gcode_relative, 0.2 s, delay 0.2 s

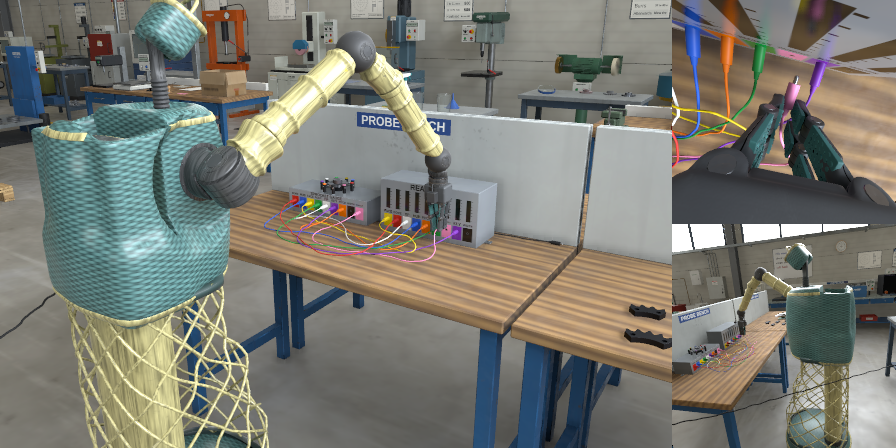R 823 -413 91, 7 -1 -100, -1 -100 0, 13. Base. Camera -949 -1403 774, 73 60 -32, 63 -78 -2

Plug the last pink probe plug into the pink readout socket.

G91 G1 X-0.1 Y-0.2 Z-6.0 A0.0 B0.0 C0.0 S6.9
